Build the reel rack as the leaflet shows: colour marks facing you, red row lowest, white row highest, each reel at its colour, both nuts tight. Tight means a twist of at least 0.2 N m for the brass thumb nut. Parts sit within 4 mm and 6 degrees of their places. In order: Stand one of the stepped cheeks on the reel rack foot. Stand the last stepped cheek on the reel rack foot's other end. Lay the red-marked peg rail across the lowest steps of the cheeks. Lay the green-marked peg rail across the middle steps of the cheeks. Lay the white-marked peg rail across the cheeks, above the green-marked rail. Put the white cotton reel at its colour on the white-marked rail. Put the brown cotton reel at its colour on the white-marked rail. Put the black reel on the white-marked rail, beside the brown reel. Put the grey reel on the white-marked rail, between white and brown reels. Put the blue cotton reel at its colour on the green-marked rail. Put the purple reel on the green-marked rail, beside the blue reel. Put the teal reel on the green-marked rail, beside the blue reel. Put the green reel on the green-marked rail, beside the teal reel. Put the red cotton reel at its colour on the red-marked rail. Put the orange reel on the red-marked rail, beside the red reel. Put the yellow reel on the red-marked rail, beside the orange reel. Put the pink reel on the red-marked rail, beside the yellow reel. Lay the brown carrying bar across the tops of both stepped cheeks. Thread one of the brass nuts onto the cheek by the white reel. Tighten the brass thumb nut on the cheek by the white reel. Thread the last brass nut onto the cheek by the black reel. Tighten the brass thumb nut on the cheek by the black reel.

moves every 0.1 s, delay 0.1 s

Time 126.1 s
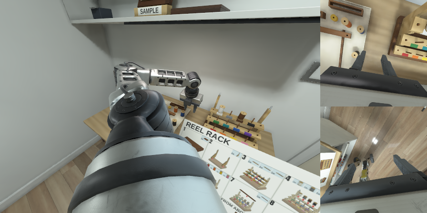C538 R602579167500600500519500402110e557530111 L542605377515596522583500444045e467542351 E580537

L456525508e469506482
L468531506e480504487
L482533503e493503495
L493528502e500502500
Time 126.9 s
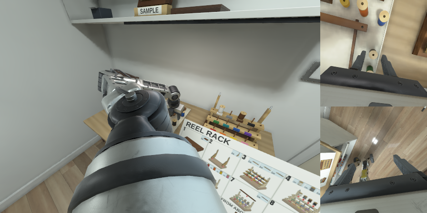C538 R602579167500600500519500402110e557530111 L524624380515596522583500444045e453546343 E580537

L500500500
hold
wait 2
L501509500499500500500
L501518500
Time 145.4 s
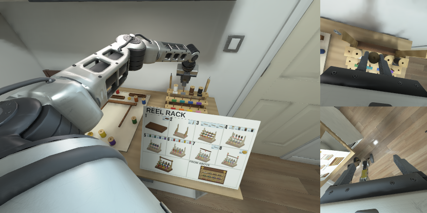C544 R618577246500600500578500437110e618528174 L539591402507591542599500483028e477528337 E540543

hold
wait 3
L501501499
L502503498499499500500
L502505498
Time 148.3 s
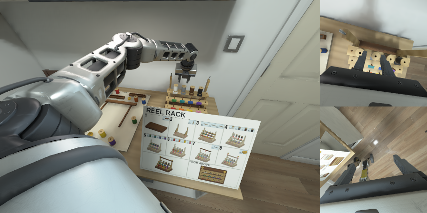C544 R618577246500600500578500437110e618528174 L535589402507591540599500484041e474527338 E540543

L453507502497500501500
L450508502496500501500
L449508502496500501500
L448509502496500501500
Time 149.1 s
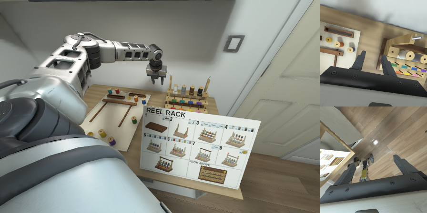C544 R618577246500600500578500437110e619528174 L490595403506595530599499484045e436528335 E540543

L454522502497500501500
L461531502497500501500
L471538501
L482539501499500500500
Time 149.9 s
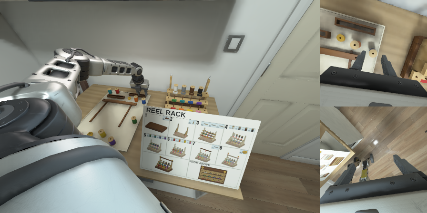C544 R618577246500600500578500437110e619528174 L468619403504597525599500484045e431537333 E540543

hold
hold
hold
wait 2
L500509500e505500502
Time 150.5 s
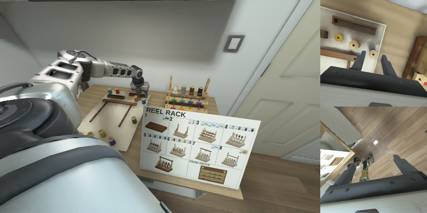C544 R618577246500600500578500437110e619528174 L468621403504597525599500484045e431538333 E540543

L501518500
L502520501
L500518500
L500513500
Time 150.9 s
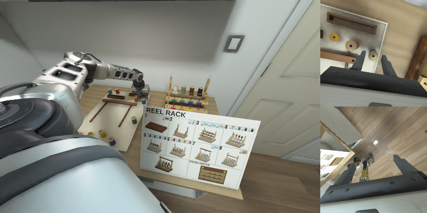C544 R618577246500600500578500437110e618528174 L468628403504597525599500484045e434540334 E540543

L500508500
L500504500
hold
hold
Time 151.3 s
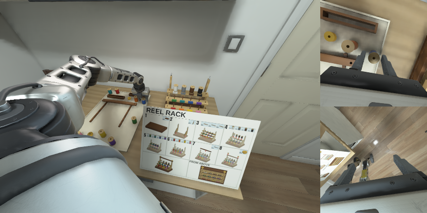C544 R618577246500600500578500437110e619528174 L468632403504597525599500484045e436542334 E540543

L500500500500501500460
L500500500500501500460
L500500500500500500460
L500500500500500500490
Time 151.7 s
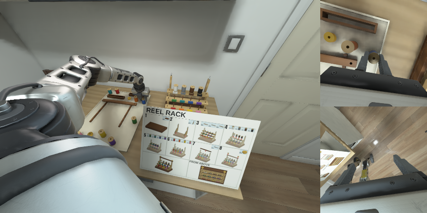C544 R618577246500600500578500437110e619528174 L468632403505597525599500483029e436542334 E540543

L500500500500500500490
L500500500500500500490
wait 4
L500487500
L501472500
L503458499
L507452498
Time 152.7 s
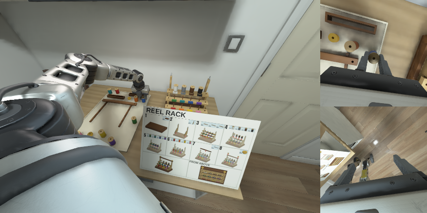C544 R618577246500600500578500437110e619528174 L468626403505597526599500483029e433539334 E540543

Re500501500 L519455496e497481499
L532462494
L542469492
L546475490
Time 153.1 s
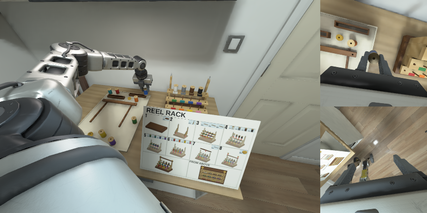C544 R618577246500600500578500437110e619528174 L477607402505597526599500483029e432532333 E540543

L548479490
L549481490
L549481490e533489507
L549481490
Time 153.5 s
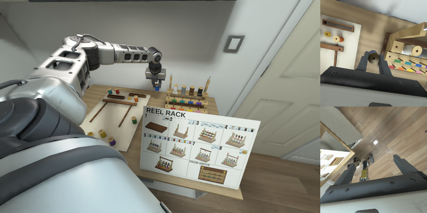C544 R618577246500600500578500437110e619528174 L497597398504597525599500483029e442529337 E540543

L549481490
L549482490
L549482490
L549483490
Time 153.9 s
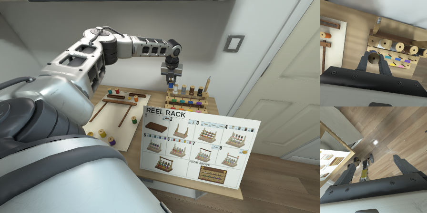C544 R618577246500600500578500437110e619528174 L522587393504597525599500483029e463524339 E540543

L550486490e547494494
L549494490
L543510491
L533528493
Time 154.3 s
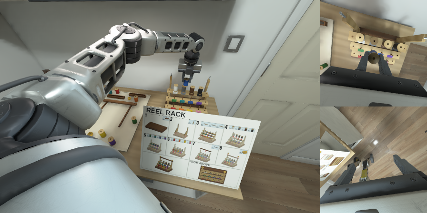C544 R618577246500600500578500437110e619528174 L541583390504597525599500483029e478523337 E540543

L519533497
L508530499
L502522500
L500514500
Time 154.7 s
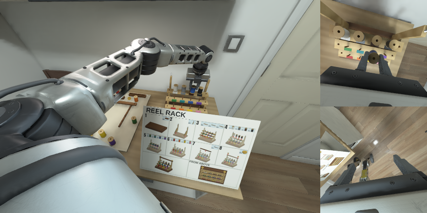C544 R618577246500600500578500437110e619528174 L550595388504597525599500483029e489531334 E540543

L500506500
hold
hold
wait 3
L500500500
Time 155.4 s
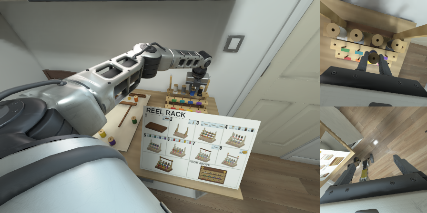C544 R618577246500600500578500437110e619528174 L550599388505597525599500483029e489533334 E540543

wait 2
L500505499
L501510499
L501512500
L500512500
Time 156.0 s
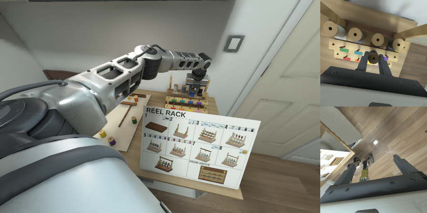C544 R618577246500600500578500437110e619528174 L551602388504597525599500483029e490534334 E540543

L500514500500499500500
L500517501
L500516500
L500512500
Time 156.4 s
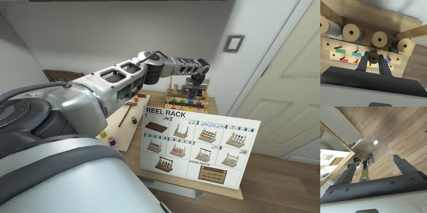C544 R618577246500600500578500437110e619528174 L550608388504597525599500484029e491538333 E540543

L500506500
hold
hold
L500502500500500500511
hold
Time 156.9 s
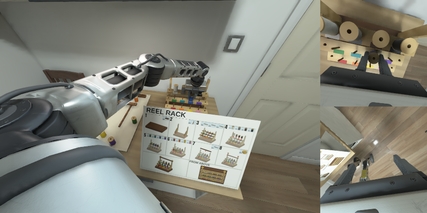C544 R618577246500600500578500437110e619528174 L551610388504597525599500484029e492540332 E540543

hold
hold
L500497500e501495500
L500486500e499489502
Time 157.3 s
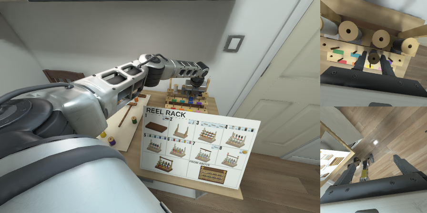C544 R618577246500600500578500437110e619528174 L551611388504597525599500484040e492540332 E540543

L500473500e495483504
Re500502500 L500460500e494478504
L498453499500501500506e491474505
L487455493500504500500e473469509
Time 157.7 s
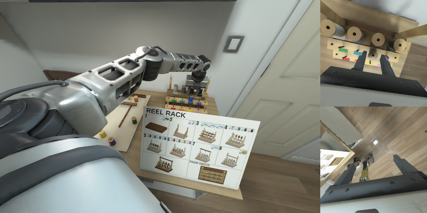C544 R618577246500600500578500437110e619528174 L551600388504597525599500484040e490534333 E540543

L474463486500508500500e456472513
L463477481501512500500e442479512
L458490477502514500500e437487508
L455499474501515499500e436494503
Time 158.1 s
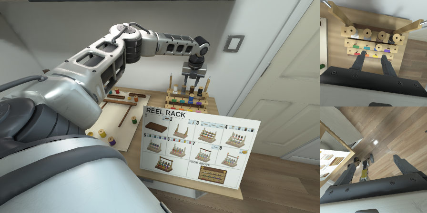C544 R618577246500600500578500437110e619528174 L541584382507596526596500473046e472522338 E540543

L455502474501515499500e439499498
L455504474501515500500e442505494
L455504474501515499500e443507489
L455504474501515499500
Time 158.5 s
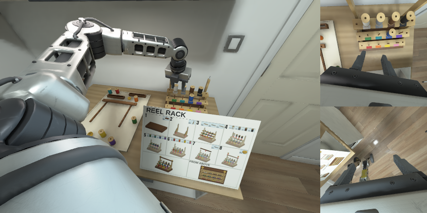C544 R618577246500600500578500437110e619528174 L519584369515595526586500450046e439521335 E540543

L455504473501515499500
L455504474501515499500
L455504474501515499500
L455504474501515499500
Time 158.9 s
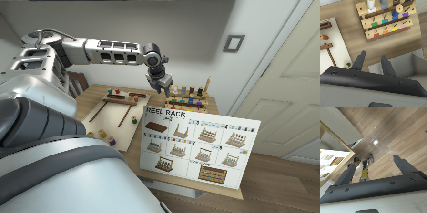C544 R618577246500600500578500437110e619528174 L502585359522594525575500434046e421526327 E540543

L455504474501515499500
L454504474501515499500
L454504473501515499500e461529443
L455504473501515499500e469529440
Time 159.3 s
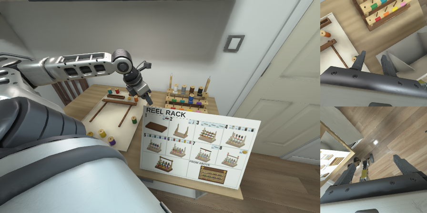C544 R618577246500600500578500437110e619528174 L480586345530593520556500417046e396540301 E540543

L455504474500515499500e477527439
L454505474500515499500e483522437
L455507473500515498500e489517437
L456512474500515498500e495513440
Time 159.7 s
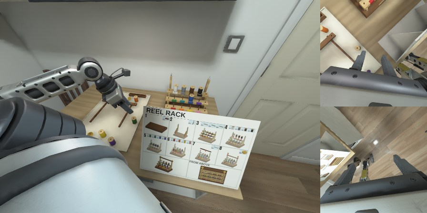C544 R618577246500600500578500437110e619528174 L463588335536592515539500408046e390549281 E540543

L457519476500514499500e499508445
L462528478500512499500e501498454
L469536481500510499500e499484467
L477542486500508499500e496473484
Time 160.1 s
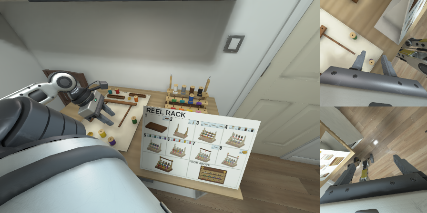C544 R618577246500600500578500437110e619528174 L446596324541591507519499402046e389552257 E540543

L484544491500505500500e495472501
L491539496e495475513
L496531498500501501500e496481518
L498521499e498489516
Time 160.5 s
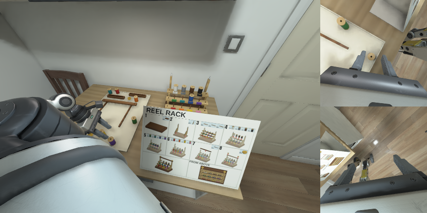C544 R618577246500600500578500437110e619528174 L439616319542591504510499401046e387540257 E540543

L499513500e498493508
L500506500e499496504
hold
hold
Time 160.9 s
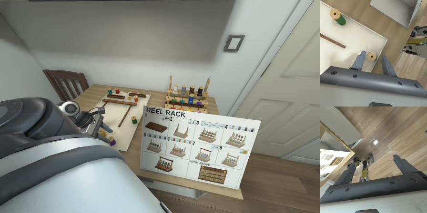C544 R618577246500600500578500437110e619528174 L438621319542591504510499401046e386538260 E540543

hold
hold
L499509500e500498508
L499518501501501500500e499494514
L499521501e500499515
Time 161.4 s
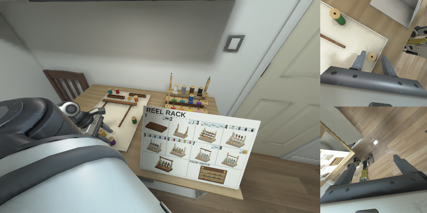C544 R618577246500600500578500437110e619528174 L438622319542591504510499401046e386537261 E540543

L500519500500500500500
L500514500
L500508501
L500504500
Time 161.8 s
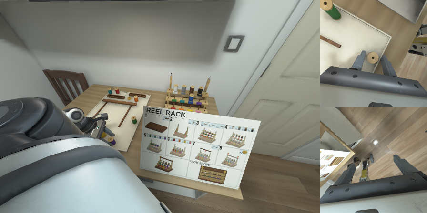C544 R618577246500600500578500437110e619528174 L438631319542591504509500400046e386538267 E540543

L500501500
hold
L500500500500500500460
L500500500500500500460
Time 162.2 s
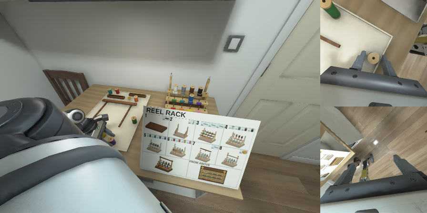C544 R618577246500600500578500437110e619528174 L438631319542591504510500400046e386538267 E540543

L500500500500500500472
hold
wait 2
L502490501
L506480503500499500500
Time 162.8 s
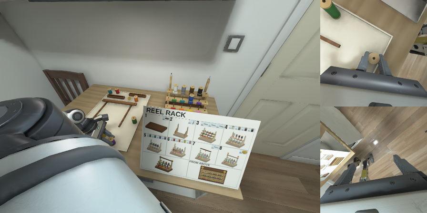C544 R618577246500600500578500437110e619528174 L438631319542591504510500400028e386538267 E540543

L514481508500497500500
L522486513500496500500
L532486520500494500500e502502524
L540484524500492500500e505506532
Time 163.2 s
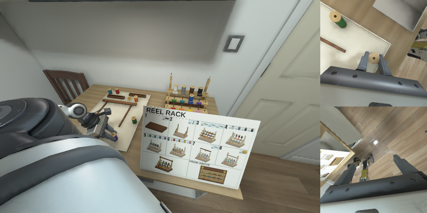C544 R618577246500600500578500437110e619528174 L444624323542591505513500401028e386536270 E540543

L545483526500492500500e508505540
L546482527500492499500e511504543
L545482527500491499500e515503544
L545482527500491500500e519501546
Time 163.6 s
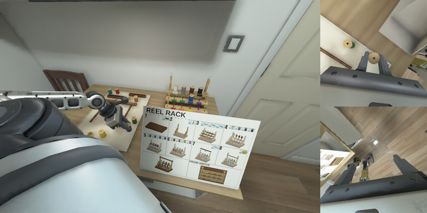C544 R618577246500600500578500437110e619528174 L462617334541591510525500403028e389538286 E540543

L545482527500491500500
L545482527500491500500
L545483527500491500500
L546484527501490500500
